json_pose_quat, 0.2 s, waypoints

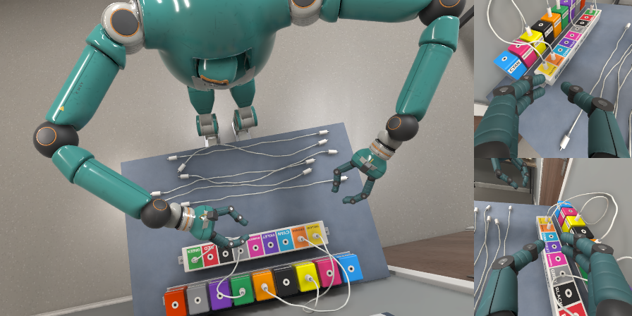R 606 -33 187, 32 85 -43, 94 -22 26, 24, tips 0 -21 145, 12 20 147, -12 20 146. L 558 270 165, 52 -59 -62, -83 -53 -19, 24, tips 0 21 145, 12 -20 147, -12 -20 147. Base. Camera 618 -48 992, -26 5 -97, 18 98 0
{"right": {"position": [0.606, -0.033, 0.187], "rotation": [0.236, -0.617, -0.577, -0.480], "gripper": 0.024, "thumb": [0.000, -0.021, 0.145], "index": [0.012, 0.020, 0.147], "middle": [-0.012, 0.020, 0.146]}, "left": {"position": [0.558, 0.270, 0.165], "rotation": [0.128, 0.769, -0.467, 0.417], "gripper": 0.024, "thumb": [0.000, 0.021, 0.145], "index": [0.012, -0.020, 0.147], "middle": [-0.012, -0.020, 0.147]}, "base": [0.000, 0.000, 0.000]}

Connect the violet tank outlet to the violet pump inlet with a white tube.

{"right": {"position": [0.587, -0.059, 0.182], "rotation": [0.230, -0.628, -0.621, -0.409], "thumb": [0.000, -0.022, 0.145], "index": [0.012, 0.020, 0.146], "middle": [-0.012, 0.021, 0.146]}, "left": {"position": [0.545, 0.283, 0.173], "rotation": [0.128, 0.765, -0.518, 0.360], "thumb": [0.000, 0.020, 0.146]}}
